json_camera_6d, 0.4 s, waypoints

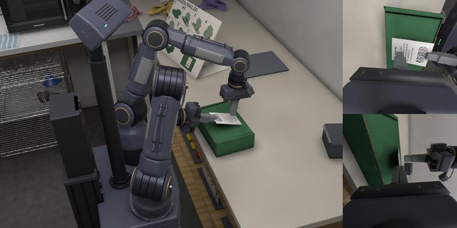R 159 17 1613, 92 4 40, 26 -83 -50, 0. L 239 -7 1636, -3 82 58, -95 15 -27, 0. Base. Camera 1109, -7 -79 -60
{"right": {"position": [0.159, 0.017, 1.613], "rotation": [-0.310, -0.559, 0.769, 0.258, -0.828, -0.498], "gripper": 0.000}, "left": {"position": [0.239, -0.007, 1.636], "rotation": [0.309, 0.558, -0.770, -0.951, 0.152, -0.270], "gripper": 0.000}, "base": [0.000, 0.000, 0.000]}

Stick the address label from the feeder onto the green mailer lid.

{"right": {"position": [0.156, 0.032, 1.624], "rotation": [-0.309, -0.558, 0.770, 0.258, -0.829, -0.497], "gripper": 0.000}, "left": {"position": [0.243, 0.019, 1.650], "rotation": [0.308, 0.556, -0.772, -0.951, 0.153, -0.270], "gripper": 0.000}, "base": [0.000, 0.000, 0.000]}
